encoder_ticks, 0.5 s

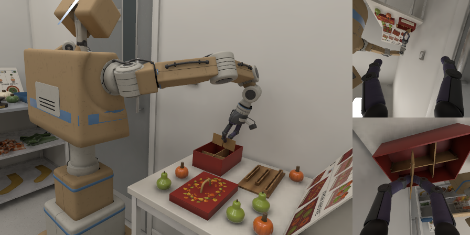R joints 109 46 -124 58 -73 42 -63, 451 -419 108, 0 36 -93, -97 21 8, 0, tips 0 -7 145, 0 7 146. L joints 32 82 6 118 -56 49 7, 334 264 367, 23 -91 -35, 91 33 -26, 126, tips 0 75 146, 0 -74 147. Torso joints 499. Base. Camera -451 -858 450, 75 61 -25, 64 -77 5
3285,2574,633,2707,1222,2529,1326,0,0,-7,145,0,7,146,2409,2980,2114,3393,1415,2609,2131,126,0,75,146,0,-74,147,499,0,0,2048

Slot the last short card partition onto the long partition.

3257,2463,482,2580,1259,2683,1136,0,0,5,139,0,-10,137,2408,2979,2116,3394,1415,2609,2131,126,0,75,146,0,-74,147,499,0,0,2048
